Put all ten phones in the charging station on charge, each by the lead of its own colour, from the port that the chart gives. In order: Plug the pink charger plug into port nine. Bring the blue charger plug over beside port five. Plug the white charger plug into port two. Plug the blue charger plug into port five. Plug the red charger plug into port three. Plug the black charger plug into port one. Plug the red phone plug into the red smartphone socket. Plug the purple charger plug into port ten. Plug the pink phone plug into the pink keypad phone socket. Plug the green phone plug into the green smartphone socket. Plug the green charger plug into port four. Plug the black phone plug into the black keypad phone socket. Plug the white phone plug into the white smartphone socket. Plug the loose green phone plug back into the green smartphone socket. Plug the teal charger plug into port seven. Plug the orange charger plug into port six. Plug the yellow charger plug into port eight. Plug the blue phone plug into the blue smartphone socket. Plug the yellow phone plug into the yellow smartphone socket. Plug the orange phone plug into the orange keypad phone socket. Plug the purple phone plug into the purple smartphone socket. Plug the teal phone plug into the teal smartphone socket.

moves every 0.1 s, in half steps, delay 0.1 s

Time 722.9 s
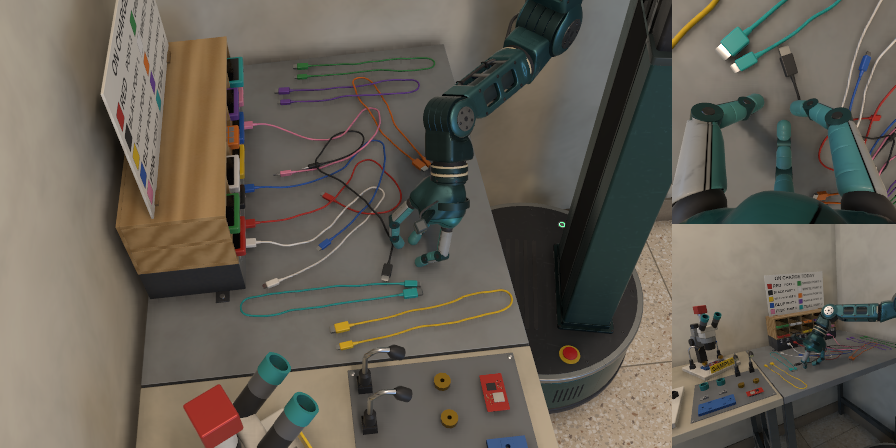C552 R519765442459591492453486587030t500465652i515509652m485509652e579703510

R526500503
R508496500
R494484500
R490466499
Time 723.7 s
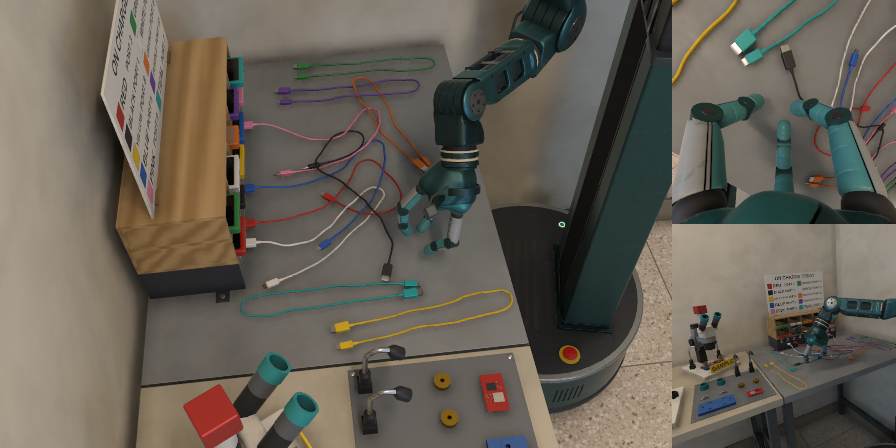C552 R520754442459591492453486587030t500465652i515509652m485509652e580703511

R498492499
hold
hold
hold
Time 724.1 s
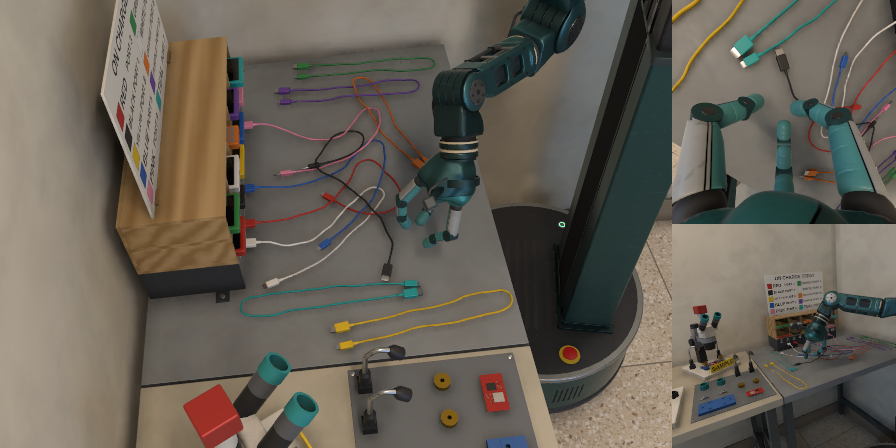C552 R520752442459591492453486587030t500465652i515509652m485509652e579703511

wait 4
R478498504501498490500t500503500i502501500m498501500
R458498509504496480500t500509500
R454498508506490464500t500511500i502501500m498501500
R463500506508482450500t500511500
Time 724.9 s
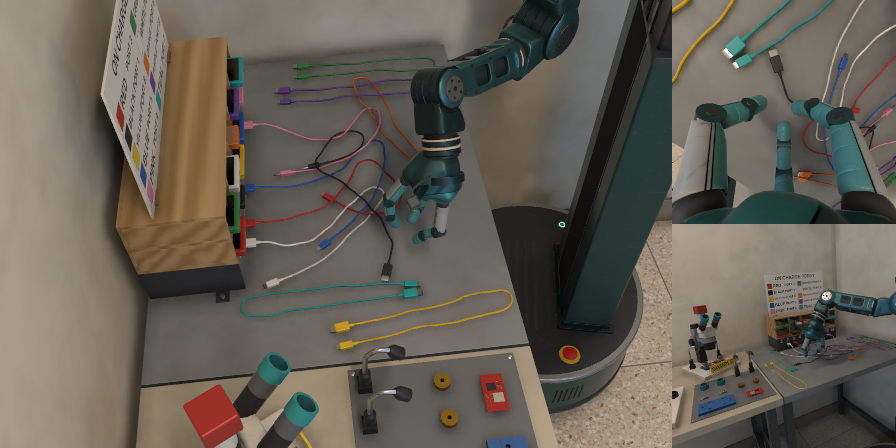C552 R513752443478597493446494584027t500474652i517510652m483510652e571703504

R467500505508480444500t500501499i497498498m504498498
R472500504509480444500t500501500i501500500m499500500
R479502502512484449500t500501500i499500500m501500500
R485504502512490456500t500506499i495497499m504498499
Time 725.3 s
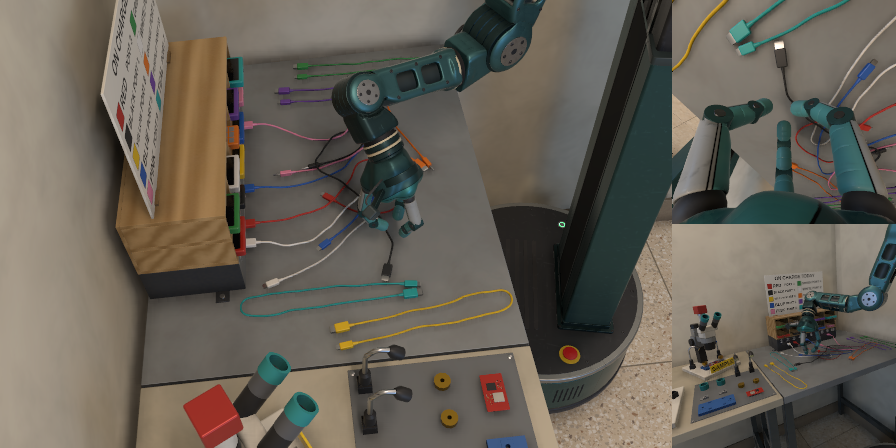C552 R509753444517599500436511576023t500477652i516509652m484509652e548696492

R489510501512496466500t500509497i490494496m509495496
R491516502508498477500t500499501i502501501m498501501
R495514503505500489500t500498502
R498506501503500497500
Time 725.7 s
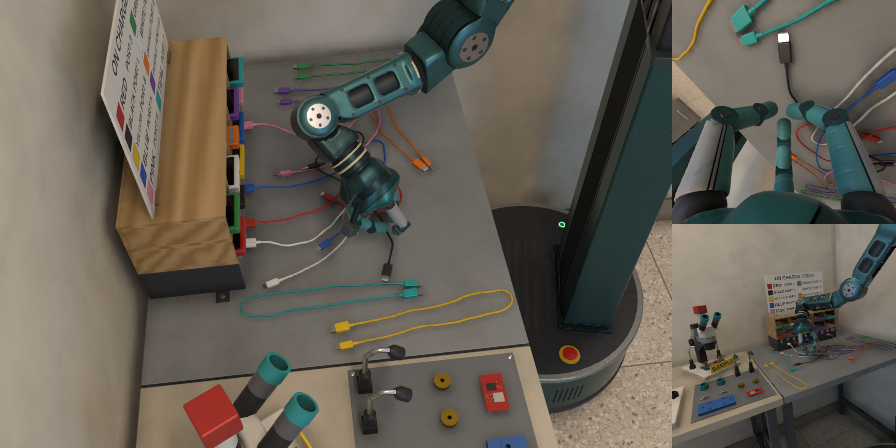C552 R508755445531595505437516576021t500480652i515509652m484509652e535688486

hold
hold
R500514500
R501530498
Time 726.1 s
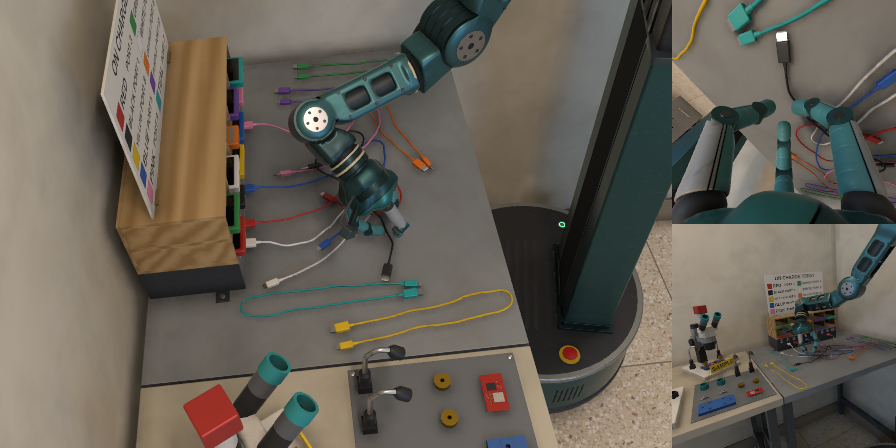C552 R508757445531595506437516576023t500480653i517510652m483510652e535687486

R501538498
R498536499
R498530499499500502500
R502520501
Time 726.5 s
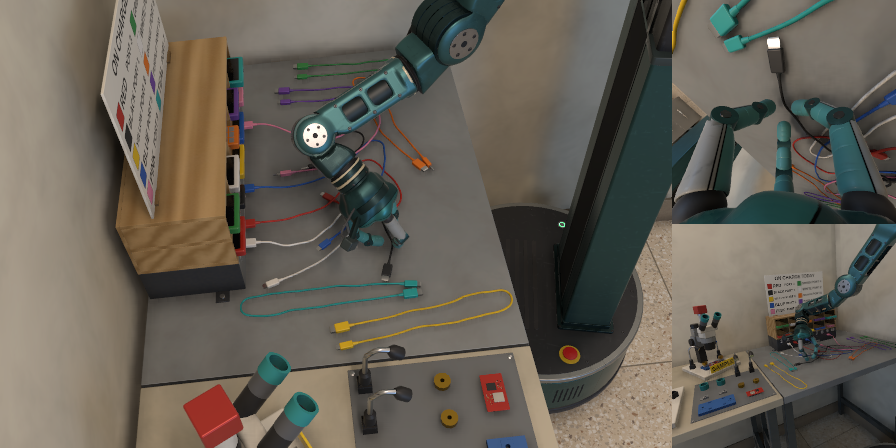C552 R508764444530595506437516576023t500480653i517510652m483510652e531684484

R514510502
R526504505
R533500507
R537500508i501501500
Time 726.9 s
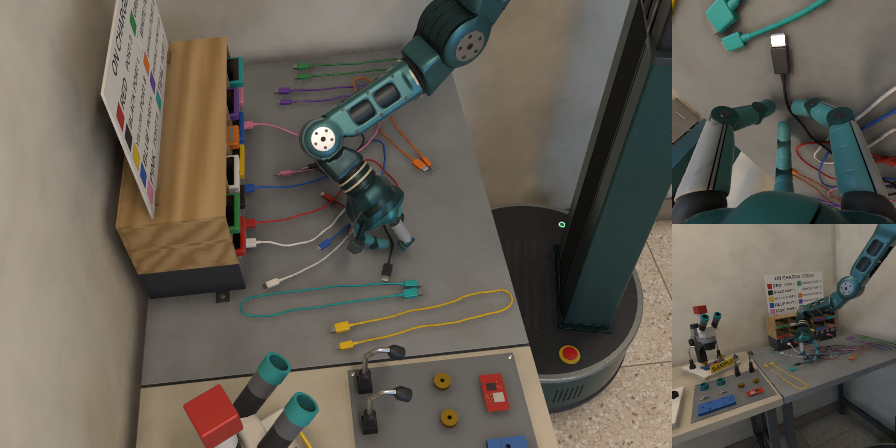C552 R512765445530595506437515576023t500480653i517510652m483510652e537689486

R536500506
R534500505
R534500505
R533502507
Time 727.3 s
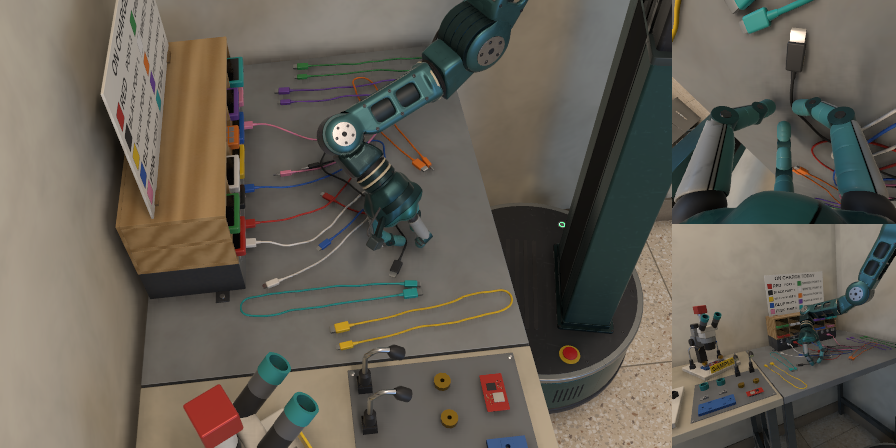C552 R519765446530595506437515576024t500480653i518510652m483510652e545694490

R533500507
R535500508
R534500505
R530500504
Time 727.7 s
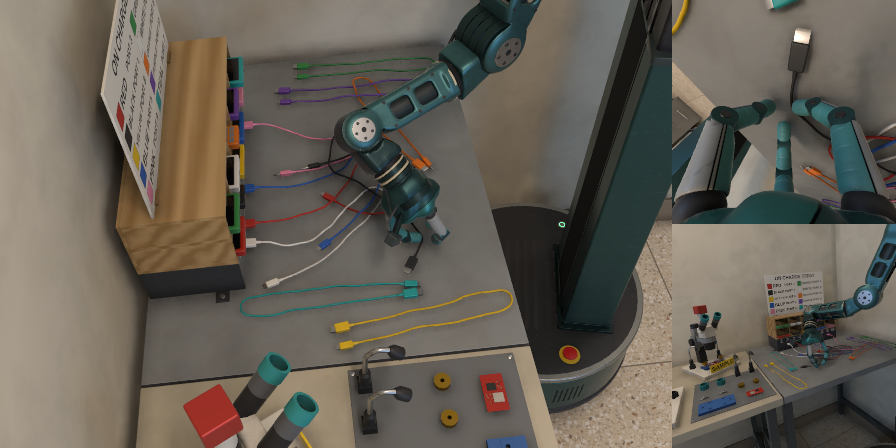C552 R527765448530595505437515576024t500480653i518510652m483510652e552697493

R514498502
R496494501
R486482498
R486468498
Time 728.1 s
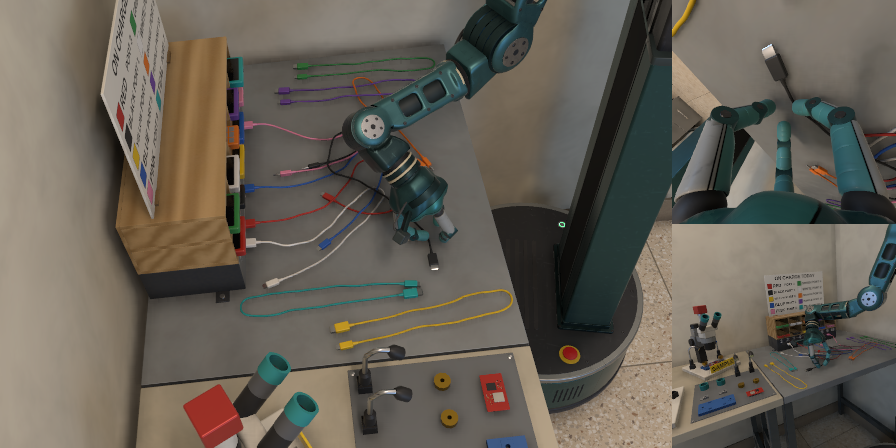C552 R527763448530595506437515576024t500480653i518510652m483510652e553698493

R492448498
R498438499
R502456501
hold
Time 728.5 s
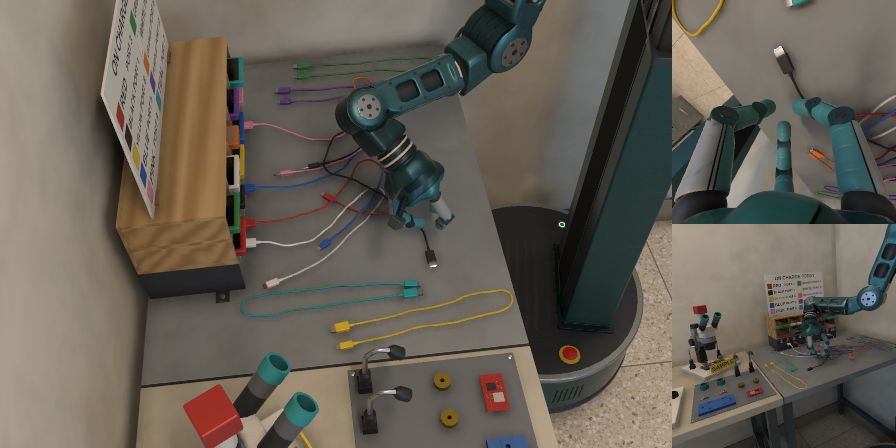C552 R526753448530595505437515576024t500480653i518510652m483510652e553698494

hold
hold
R498500499
hold
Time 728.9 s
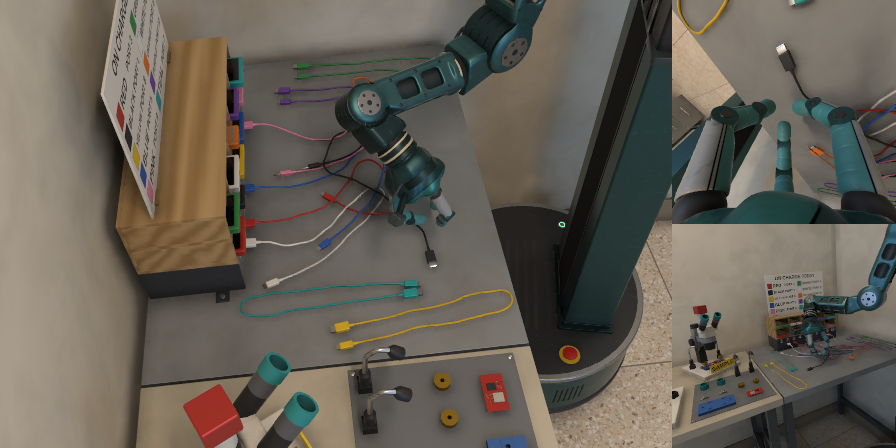C552 R526753448530595506437515576024t500480653i518510652m483510652e553698494

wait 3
Rt500503500i499499500m502499500
Rt500506500i496498500m504498500
hold
Ri496498500
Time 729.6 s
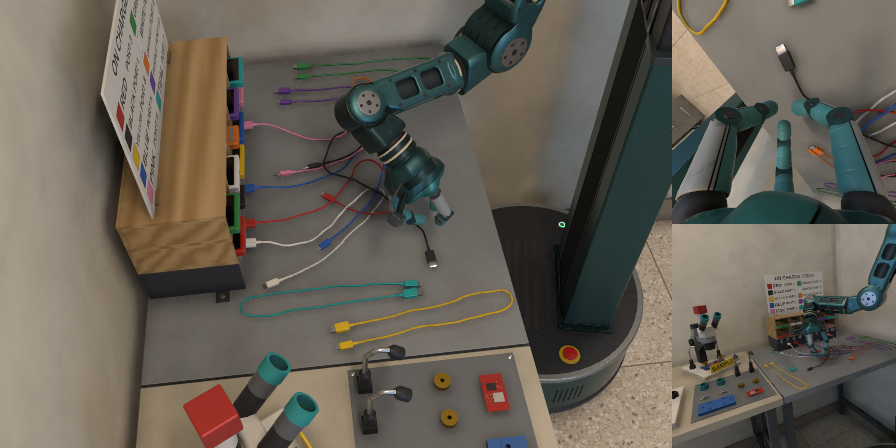C552 R526753448530595506437515576015t500485653i515508652m486508652e553698494

Rt500504498i496498498m505497498
Rt500500499i498499500m501499500
Rt500499500
hold
hold
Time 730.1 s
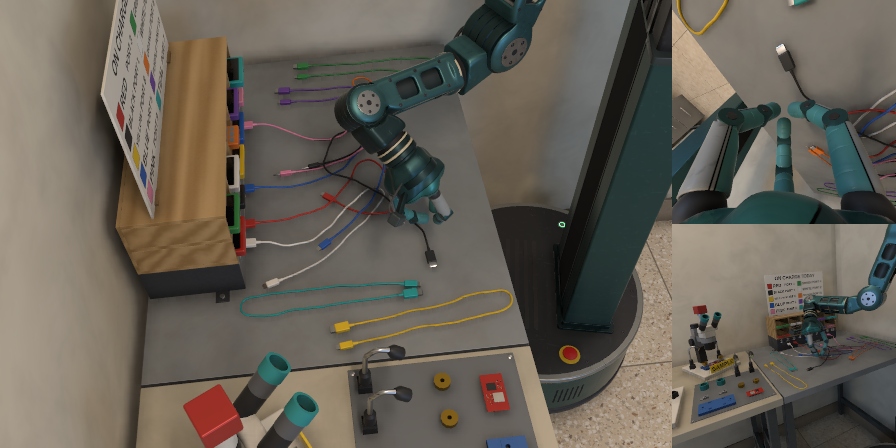C552 R526753448530595506437515576012t500485652i512507652m488507652e553698494

hold
R500502500e498492499
Re498482499
Re498474499
Re497468497
Re497462497
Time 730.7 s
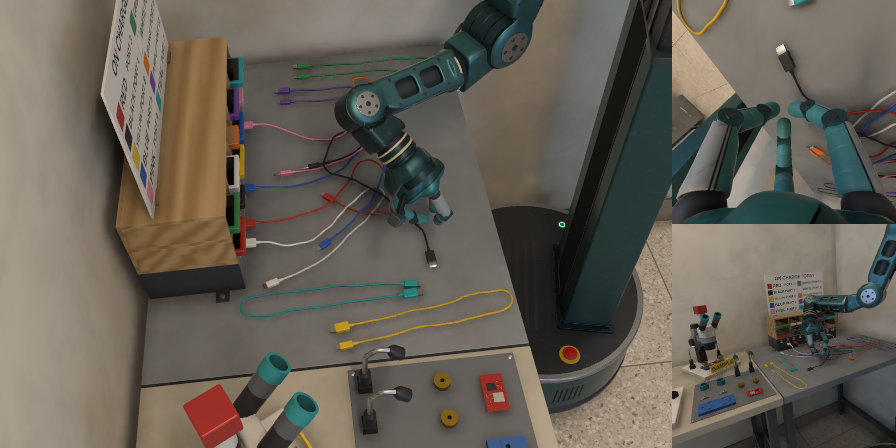C552 R526753448530595506437515576012t500485652i512507652m488507652e553693493

Re495458496
Re493458496
Re493460496
Re493464496
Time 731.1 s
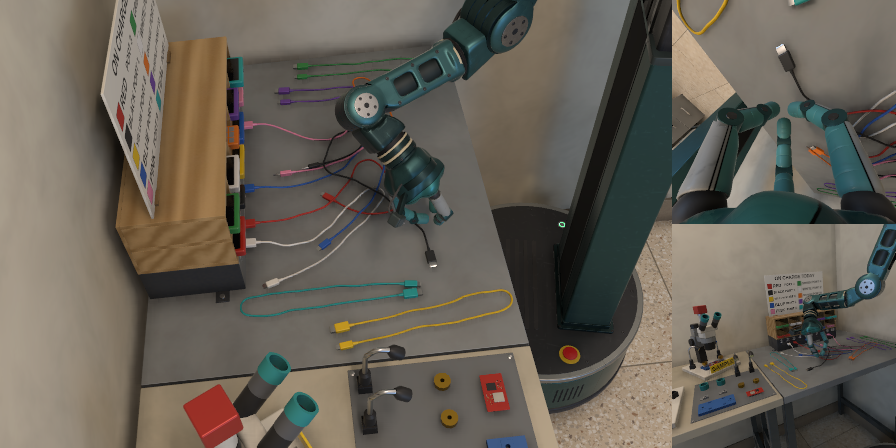C552 R526753448530595506437515576012t500485652i512507652m488507652e551684492

R500498500e493470496
Re495478496
hold
hold
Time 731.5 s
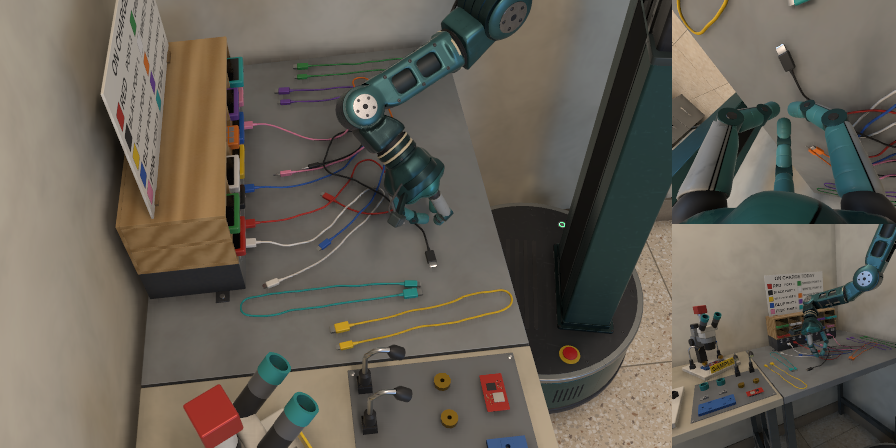C552 R526753448530595506437515576012t500485652i512507652m488507652e550679492

hold
hold
R496506493495492509500
R492512485488482520500
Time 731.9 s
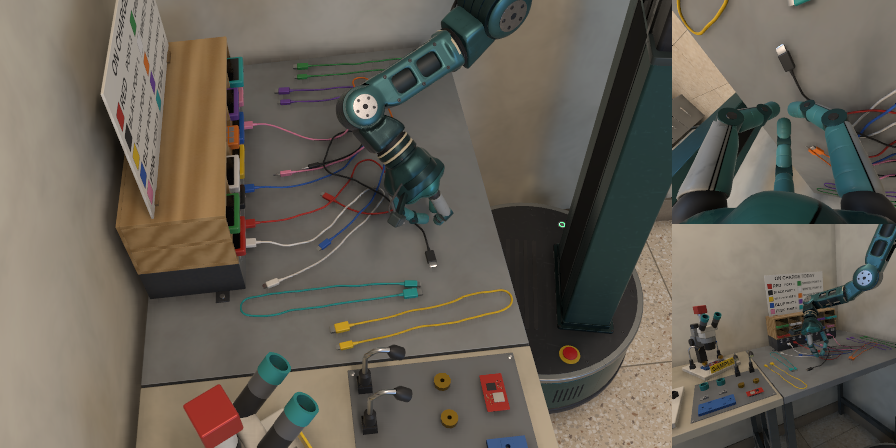C552 R526753448529595505437515576012t500485652i512507652m488507652e551679492

R495510488482468528500
R499504496480456534500
R502502499480450534500
R502502499481446532500
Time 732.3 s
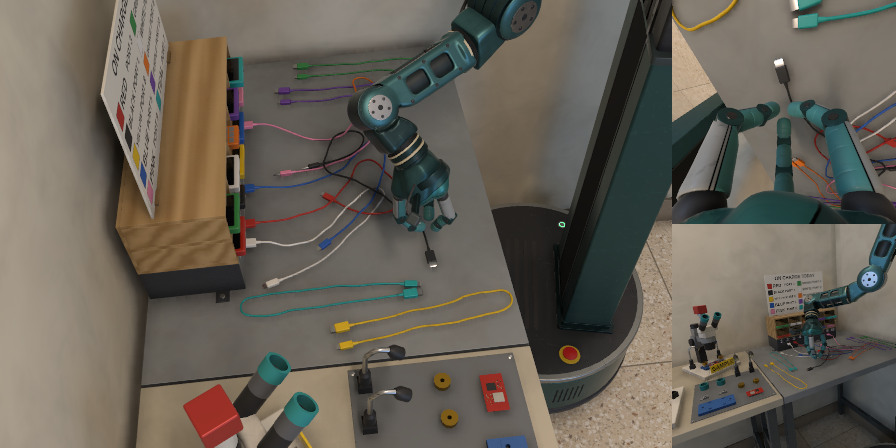C552 R524755445508600497417508555012t500485652i512507652m488507652e558682495

R502502501484444529500
R500502500485442525500
R498502499486442521500
R498504499488440520500
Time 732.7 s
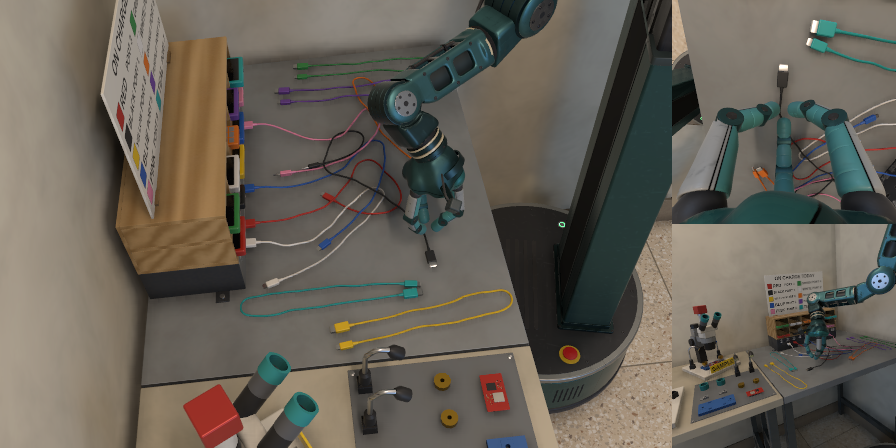C552 R524755445491598482401493511012t500485652i512507652m488507652e562684497

R499504498489438516500
R499502498490438512500
R497502497490436507500
R495504496491438502500
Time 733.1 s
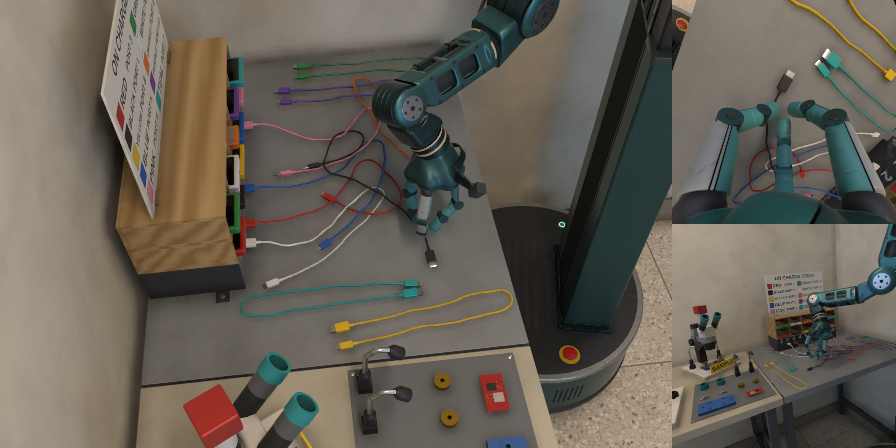C552 R524756444491596472405483473012t500485652i512507652m488507652e561683496

R490508491497448497500
R488512484499460496500
R493508488499478496500
R497502495
